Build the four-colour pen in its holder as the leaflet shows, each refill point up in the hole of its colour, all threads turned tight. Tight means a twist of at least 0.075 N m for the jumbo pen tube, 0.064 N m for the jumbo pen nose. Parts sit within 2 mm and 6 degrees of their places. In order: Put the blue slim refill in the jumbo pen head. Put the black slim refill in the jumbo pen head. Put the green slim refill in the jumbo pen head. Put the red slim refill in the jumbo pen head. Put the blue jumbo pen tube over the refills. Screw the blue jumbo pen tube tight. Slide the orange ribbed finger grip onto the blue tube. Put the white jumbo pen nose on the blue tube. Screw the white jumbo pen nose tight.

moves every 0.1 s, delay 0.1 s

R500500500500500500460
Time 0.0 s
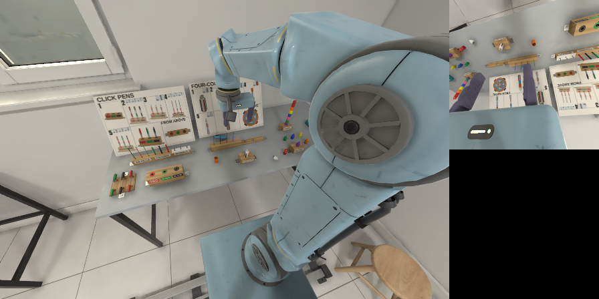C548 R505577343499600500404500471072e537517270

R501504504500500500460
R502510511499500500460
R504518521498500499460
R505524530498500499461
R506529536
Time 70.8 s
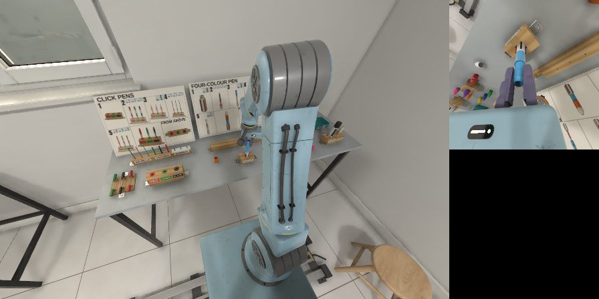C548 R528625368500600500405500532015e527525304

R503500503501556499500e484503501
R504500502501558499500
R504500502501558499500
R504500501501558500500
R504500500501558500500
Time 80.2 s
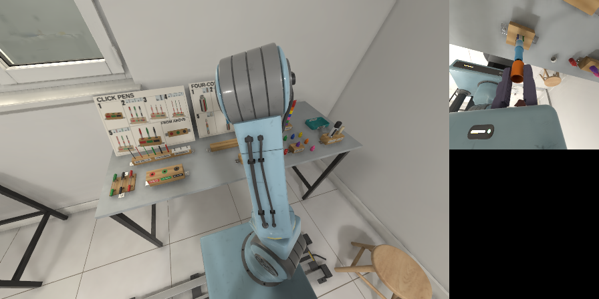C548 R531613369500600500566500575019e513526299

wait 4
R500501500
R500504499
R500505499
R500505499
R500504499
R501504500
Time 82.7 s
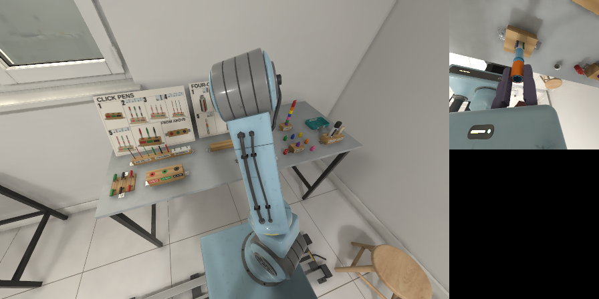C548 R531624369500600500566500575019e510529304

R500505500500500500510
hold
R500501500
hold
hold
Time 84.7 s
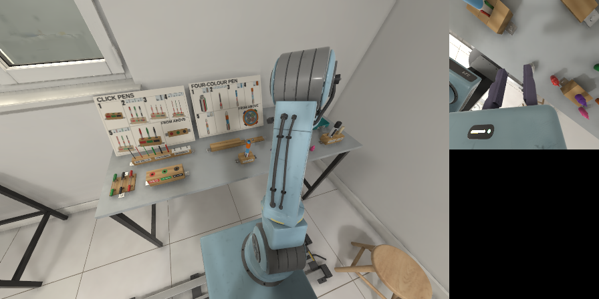C548 R560628370463592515538501592029e540531318

R523523499504490512500
R512517500502494507500
R504510500
R500504500500499500500
hold
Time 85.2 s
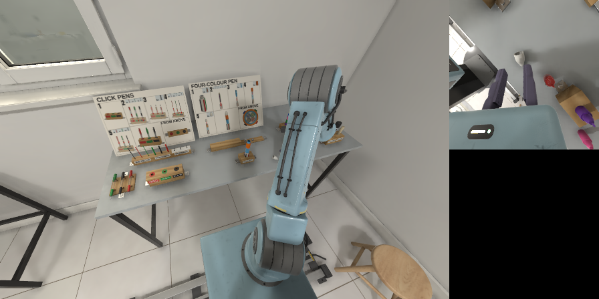C548 R572640370444582513523500597029e555541329

hold
hold
hold
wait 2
R495507502
R490515504
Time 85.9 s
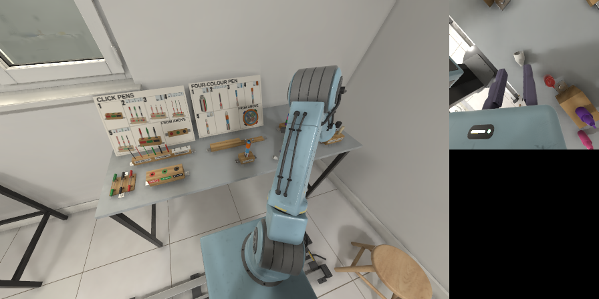C548 R573640370444582512522500598029e555541330

R487519505
R488518503
R491514501
R494508499
hold
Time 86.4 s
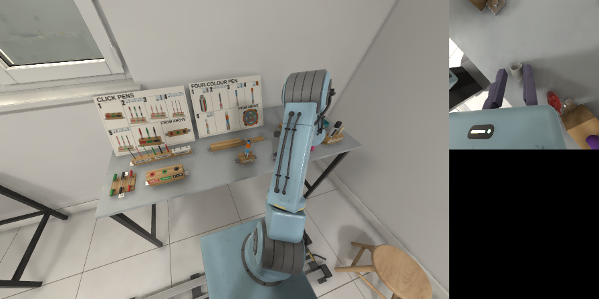C548 R567649372444582512522500597029e554545334

hold
hold
R500500500500500500471
hold
hold
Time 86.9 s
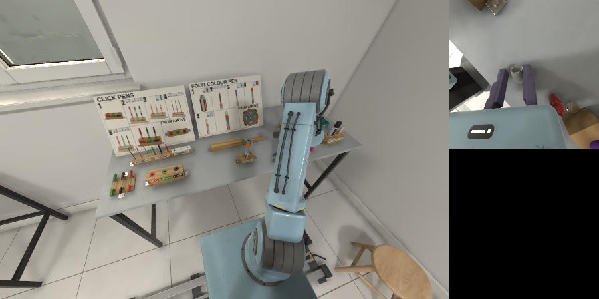C548 R566649372444582512522500598023e553545335

hold
hold
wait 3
R500495500
R500489500
R500482500
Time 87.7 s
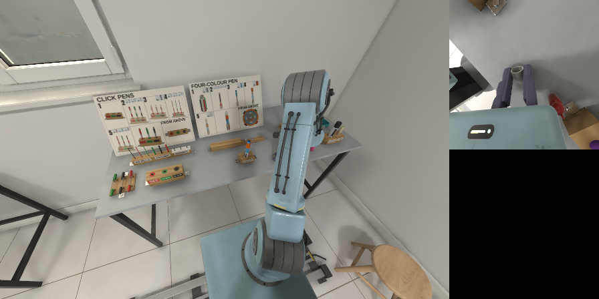C548 R566649372444582512522500598018e553545334

R500478500500498499500
R501482499500487494500
R501492498499475487500
R499496498500469484500
R499495498502468484500
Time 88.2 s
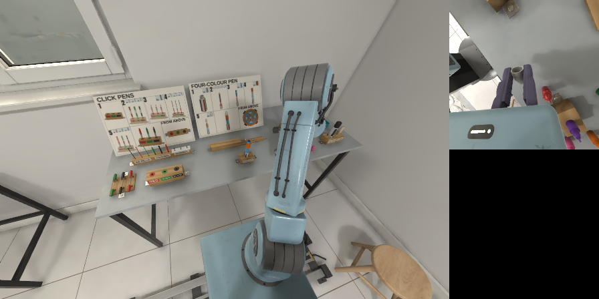C548 R566640371451587502503499600018e549540330

R499494498504467484500
R497494499505467484500
R495493500507468485500
R495493501509469486500
R494492500511468487500
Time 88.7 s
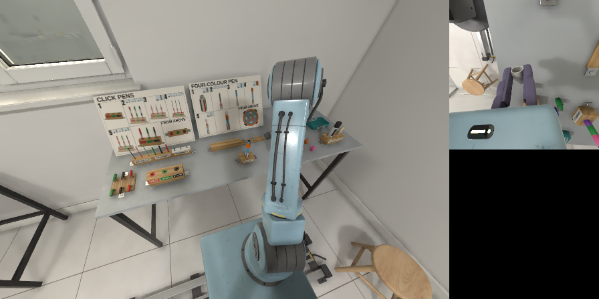C548 R565637370482598490445499584018e539535324

R492491501512468488500
R490490502513468490500
R489490502514468492500
R488491502515469495500
R487490502516469497500
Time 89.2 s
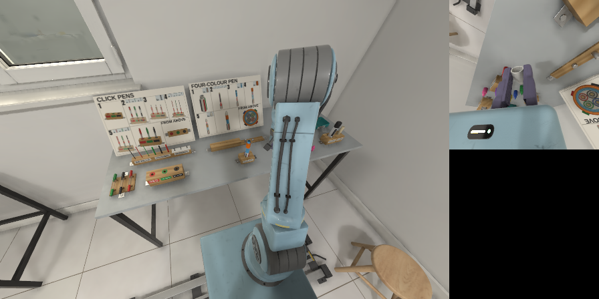C548 R561633371504599510407500537018e536527311

R488491502515472499500
R489491501513475500500
R489493501512477501500
R489493500511479502500
R490493500510480503500
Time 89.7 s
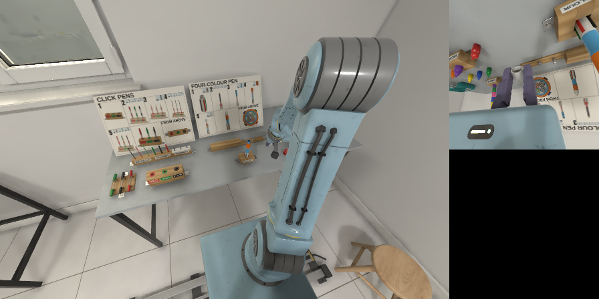C548 R554628372494593536401499486018e544522299

R490494500509481503500e516499492
R490494501509481504500e515500494
R489494500509480505500e515501496
R489493500509480506500
R487492500510476508500
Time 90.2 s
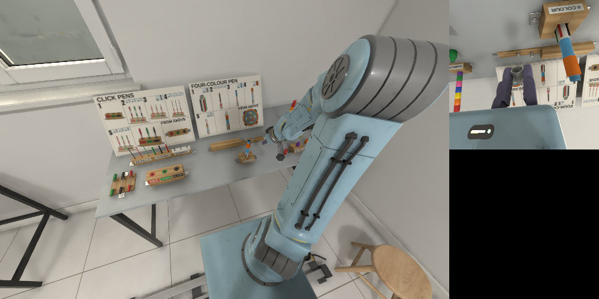C548 R549625372477586546411500455018e553522294

R484491499511471510500
R483490498511469513500
R483491496510468515500
R484491496509467516500
R485492495507467516500
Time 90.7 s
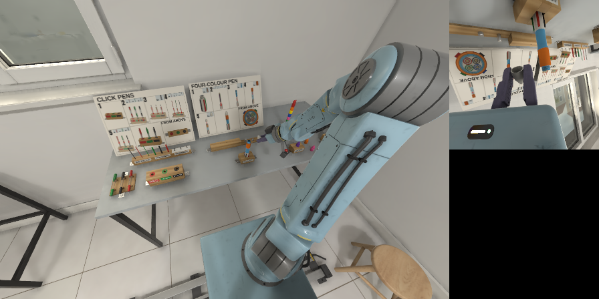C548 R540620371437567538448499415018e565525298

R486493494504467517500
R487493494502467517500
R489494494500467517500
R490495493498467517500e541544533
R493497493496467517500e539550534
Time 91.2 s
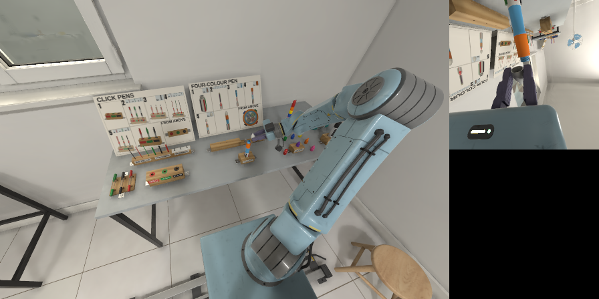C548 R533615368410544500500500400018e583539311

R496497493495469516500e528551536
R495499495495476511500e517541529
R496502497497486506500e510526518
Re506514508
R499501500
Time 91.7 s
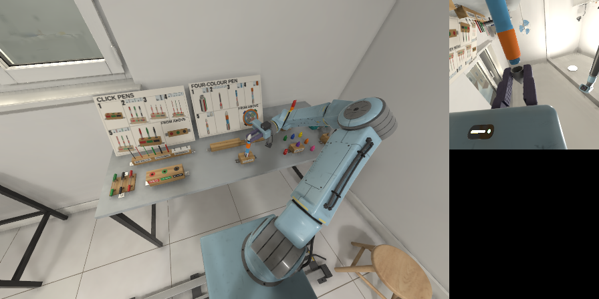C548 R530614365416518450551500414018e597561326

hold
hold
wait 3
R500501500
R500503500
R501505500e507508501
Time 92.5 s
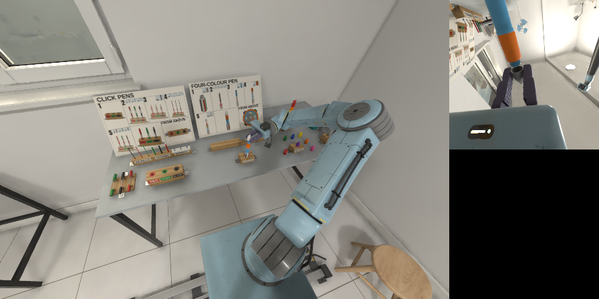C548 R530614365416518449552500415018e597562327

R501505500e509511501
R501504500e508510500
R499504499e507509501
R500504499e506508501
R500502500
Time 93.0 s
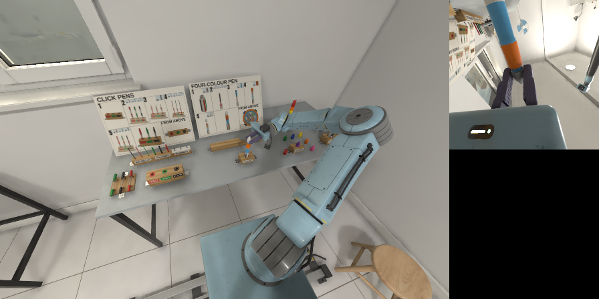C548 R530617365416518449552500415018e601567327

hold
R500500500
hold
hold
hold
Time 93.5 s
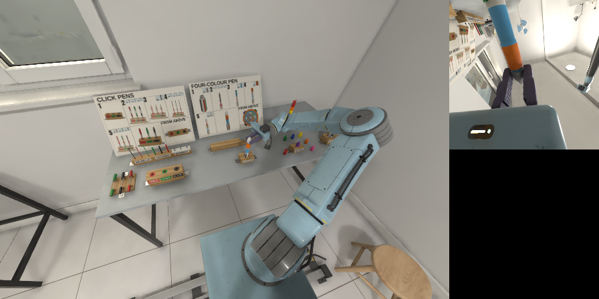C548 R530617365416518449552500415018e602568327

hold
hold
R500500500500500500511
hold
hold
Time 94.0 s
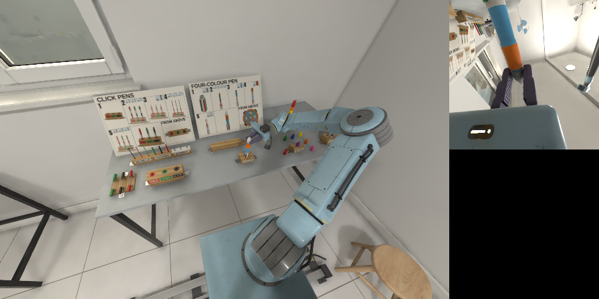C548 R530617365416518449552500415023e602568327

hold
R500500499
R501500497e504503498
R502500497502497498500e506504497
R503501498507491490500
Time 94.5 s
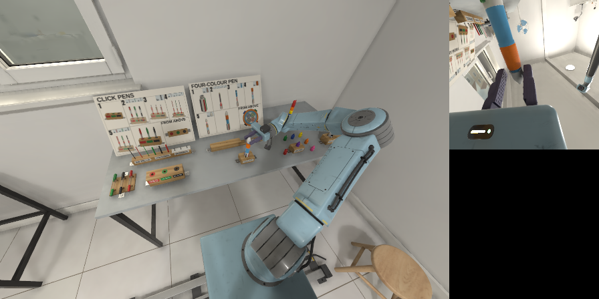C548 R530617364416519449552500415029e603568326

R503501500514484482500
R502500501519479477500
R503501503522477477500
R503501503525476479500
R504500503527476481500
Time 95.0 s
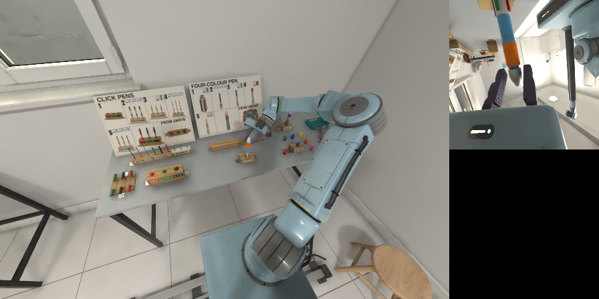C548 R532618364445556438575501434030e592558328

R503499503529476483500
R502499504531476485500
R502499505532476488500
R501499505532477492500e488472468
R500499504530479495500e494477467
